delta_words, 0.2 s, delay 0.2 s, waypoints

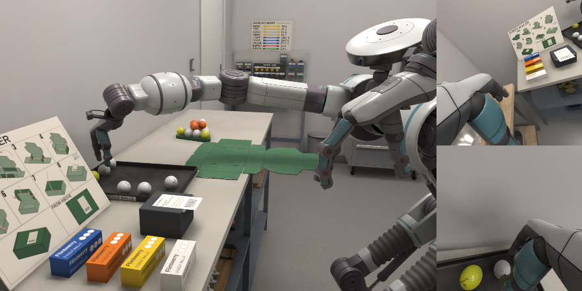R -407 424 1300, 0 100 0, -62 0 78, 31, tips 21 23 153, 21 93 155, 9 55 92. L 243 216 601, 0 100 0, 98 0 17, 119, tips 21 14 152, 30 -130 154, 6 -130 154. Base. Camera 494, 0 28 96, 100 -1 0

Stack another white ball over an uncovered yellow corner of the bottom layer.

R right 1 down 30 near 2 close 15t500511500i501490500m500500500 L right 0 B499500500
